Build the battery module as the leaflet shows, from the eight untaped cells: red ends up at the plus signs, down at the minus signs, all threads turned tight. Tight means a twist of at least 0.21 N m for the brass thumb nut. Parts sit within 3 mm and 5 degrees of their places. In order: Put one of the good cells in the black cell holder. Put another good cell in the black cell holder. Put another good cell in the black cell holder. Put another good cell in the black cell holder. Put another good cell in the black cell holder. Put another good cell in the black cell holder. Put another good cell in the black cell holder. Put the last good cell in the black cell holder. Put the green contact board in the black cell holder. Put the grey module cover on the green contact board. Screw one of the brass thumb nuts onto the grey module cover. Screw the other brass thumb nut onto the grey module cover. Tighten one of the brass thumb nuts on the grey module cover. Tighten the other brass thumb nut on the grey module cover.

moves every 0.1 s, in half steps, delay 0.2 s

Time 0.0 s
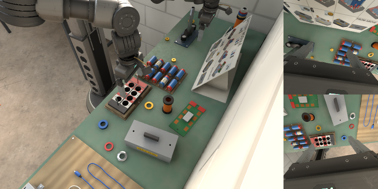C556 R486657365500600500448500415110e431563356 L577676461500600500448500415110e522643510

hold
B503500494
B510500480
R499500497 B518499462
L501502492 B526499447
R499506491 B530498439
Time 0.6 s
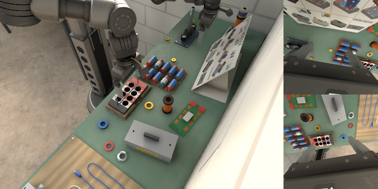C556 R483656363500600500445500416110e429563355 L577676455500600500445500416110e523643507

B530498439
B526499446
B520499461
B511500479
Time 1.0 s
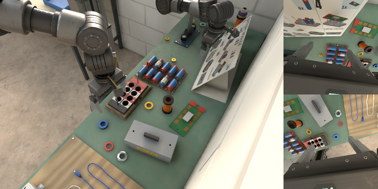C556 R466658346500600500431500427110e412563350 L575677421500600501431500427110e530643485

R501494509 L501498509
R504496508 L503498510
hold
hold
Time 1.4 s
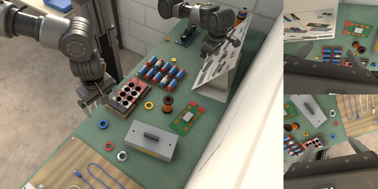C556 R460657343500600500428500431110e405563349 L573676412500600501428500431110e533643474

hold
hold
hold
hold
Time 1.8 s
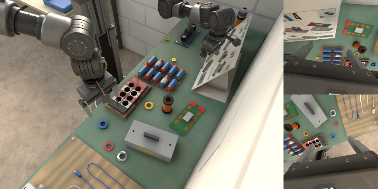C556 R460657343500600500428500431110e405563349 L573676412500600500428500431110e533643474

hold
L501498498
L503496491498502495500
L510492480494506487500
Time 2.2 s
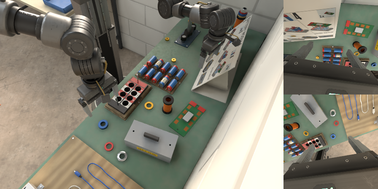C556 R460657343500600500428500431110e405563349 L573676413500600500428500431110e533643474

L514486469490510481500
L514476456484516475500
L513470443480522469500
L505464429477528464500
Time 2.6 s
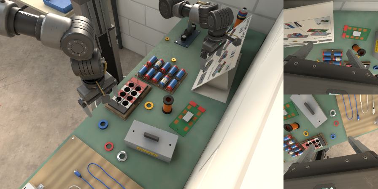C556 R460657343500600500428500431110e405563349 L575674408509599495425504434110e534643475

L492460418473532462500
L471460410471540464500e521494506
L449464408470550465500e525492507
L421472413471558468500e528492510
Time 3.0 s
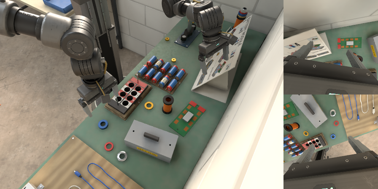C556 R460657343500600500428500431110e405563349 L575667393531592475415515450110e537642476

L390488423474566473500e529496515
L361510444479574482500e528496517
L338538472488580491500e530494517
L319562505498582499500e529492515
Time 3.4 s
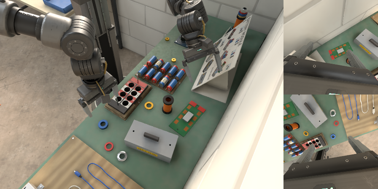C556 R460657343500600500428500431110e405563349 L557663376533577445406528484110e543640477

L314570535507576505500e526486505
L314568557514568509500e521474489
L327556568519558511500e515462471
L352544577524544509500e511450459
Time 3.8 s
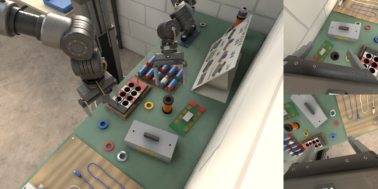C556 R460657343500600500428500431110e405563349 L521674378500576435411529535110e548638480

L384538583526532505500e510442455
L419538591528522504500e514436456
L452542601532514501500e517436461
L482546606536506496500e515436465
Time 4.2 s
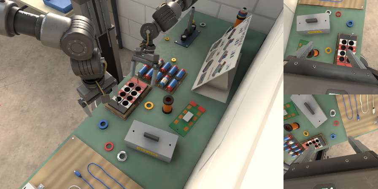C556 R460657343500600500428500431110e405563349 L493684393480585451423518562110e551630473

L507546607535502492500e513438471
L527544606536498490500e512440474
L541538601533494487500e510446478
L549532591532492484500e508452479
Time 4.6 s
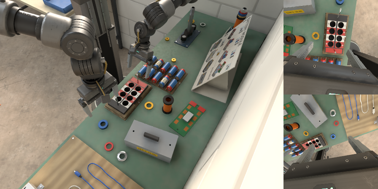C556 R460657343500600500428500431110e405563349 L491693415482594472426505567110e554617466

L553524582528492483500e504458482
L553518571523490485500e503462486
L547512558518490487500e503468491
L538506542514494490500e501478492
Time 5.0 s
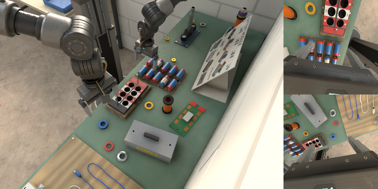C556 R460657343500600500428500431110e405563349 L501699433493599491423500563110e556608463

L524502526509496493500e498486493
L512502513506498496500
hold
hold
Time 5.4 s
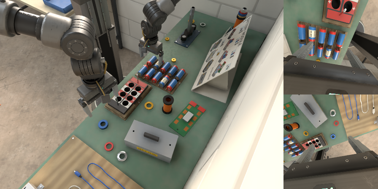C556 R460657343500600500428500431110e405563349 L507701440500600499420500560110e557603462

hold
R500500500500454500500 L500520500498500499460
R500500500500408500500 L500542500498500499460
R500500500500386500500e506484502 L500562500500500500460
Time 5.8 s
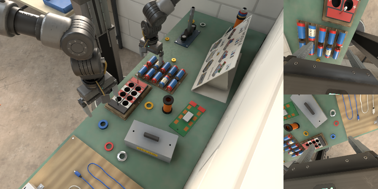C556 R460657343500600500429500429110e405563349 L507701441500600500420500560110e557603461

R500500504500390500460 L500568500500500500460
R497508520500422500460 L500558500500500500460
R491518541500452500460 L499542502498500499463
R484528560500468500460 L500522500498500499500
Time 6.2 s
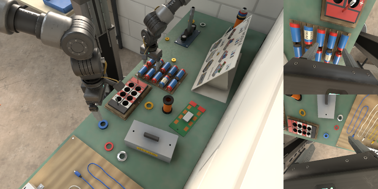C556 R460657344500600500498500400110e406561349 L507714441500600500420500560070e554611463

R482534572500468500460 L500510500
R483538579500466500467 L500502500
R487536576500466500500e511516498
R493524548500478500500
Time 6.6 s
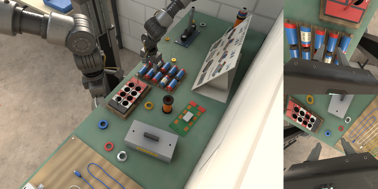C556 R457663356500600500523500403057e405564349 L507718441500600500420500560040e553615464

R497508520
hold
hold
hold
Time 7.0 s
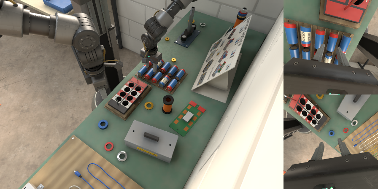C556 R456667365500600499535500406046e407566348 L508718441500600500420500560040e553615464

R504516529500486500500 L500516504
R507532560500472500500 L499532508500498500500e492516505
R516538577500464500500 L501542509
R524538573500462500500 L500540504
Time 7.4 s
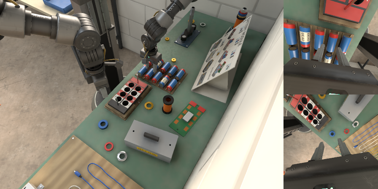C556 R456670368500600500541500409046e408567348 L507720441500600500420500560040e553616464

R534538570500464500500 L501538503
R541538569500464500500 L500532500
R545538568500464500500e591536519 L500520500
R543536561500466500500e587528524
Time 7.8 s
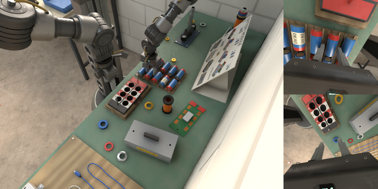C556 R462677383500600499563500422046e422573349 L507728442500600500419500559040e550621466

R535528549500474500500
R527520538501480498500
R514510520
hold
